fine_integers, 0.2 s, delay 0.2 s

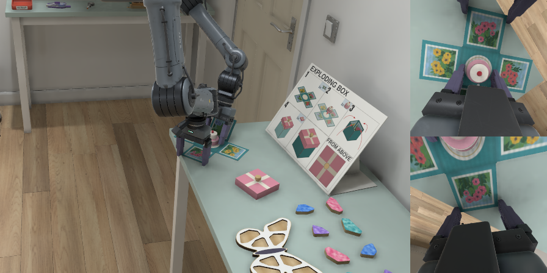R 211 -98 12, 0 0 -100, 69 -72 0, 88. L 311 -2 18, -30 -28 -91, -69 73 0, 61. Base. Camera -235 -1493 956, 28 81 -51, 96 -28 8
21055,-9771,1201,-29167,-11673,7,8790,31050,-152,1780,10132,-25464,2143,6139,0,0,0

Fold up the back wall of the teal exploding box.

21058,-9763,1600,-29173,-11672,18,8502,30996,-43,1494,10158,-25475,2101,6185,-15,-16,0
